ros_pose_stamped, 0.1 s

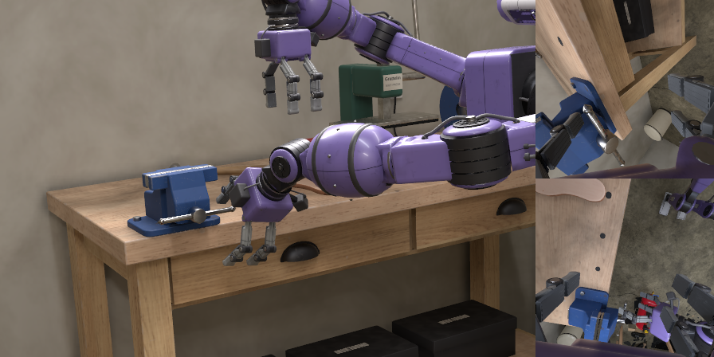R 485 -445 1105, 0 0 -100, 0 100 0, 128. L 666 -379 888, 20 -74 -64, 9 67 -74, 128. Camera 1346 1084 1315, -46 -87 -20, -88 48 -6
right_pose: {position: {x: 0.4846, y: -0.4447, z: 1.1045}, orientation: {x: 0.000, y: -1.000, z: 0.000, w: 0.000}}
right_gripper: {position: 0.1279}
left_pose: {position: {x: 0.6660, y: -0.3794, z: 0.8882}, orientation: {x: -0.001, y: 0.906, z: -0.408, w: 0.111}}
left_gripper: {position: 0.1280}

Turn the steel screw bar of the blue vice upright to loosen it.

right_pose: {position: {x: 0.4845, y: -0.4447, z: 1.1046}, orientation: {x: 0.000, y: -1.000, z: 0.000, w: 0.000}}
left_pose: {position: {x: 0.6651, y: -0.3807, z: 0.8612}, orientation: {x: -0.002, y: 0.906, z: -0.408, w: 0.112}}
